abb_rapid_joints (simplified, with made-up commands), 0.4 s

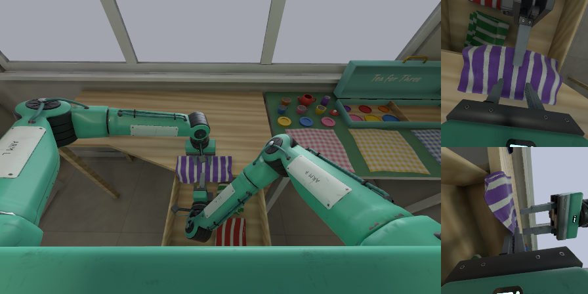R joints 64 -8 -136 92 -11 -114 42, 482 73 747, 100 0 -7, 7 1 100, 3. L joints 79 26 -105 98 79 -72 -106, 536 75 775, -4 0 -100, 0 100 0, 47. Torso joints 618. Base. Head 0 52. Camera 131 1 1402, 61 0 -79, 0 -100 0
T_ROB_R: MoveAbsJ [63.6,-7.8,-136.2,92.2,-10.9,-113.7,41.5], v10, fine, tool0;
T_ROB_R: g_MoveTo 2.6;
T_ROB_L: MoveAbsJ [79.3,25.9,-105.2,97.6,79.2,-72.4,-105.8], v10, fine, tool0;
T_ROB_L: g_MoveTo 47.4;
Set_torso [618.2];
Set_base [0.0,0.0,0.0];
Set_head [-0.1,52.0];

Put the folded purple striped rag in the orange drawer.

T_ROB_R: g_MoveTo 1.4;
T_ROB_L: MoveAbsJ [79.2,24.7,-104.3,93.3,80.5,-72.5,-109.2], v60, fine, tool0;
T_ROB_L: g_MoveTo 44.4;
